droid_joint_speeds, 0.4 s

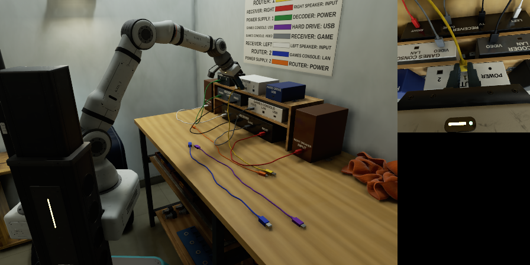R joints 47 29 78 -13 40 22, 527 -542 227, 28 -51 -82, 87 49 -1, 14. Torso joints 353. Base. Camera -763 -423 491, 93 6 -36, 5 -100 -3

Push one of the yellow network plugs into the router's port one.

[0.01, 0.04, -0.08, 0.01, 0.03, -0.02, 1.00, 0.000, 0.000, 0.000, 0.000]
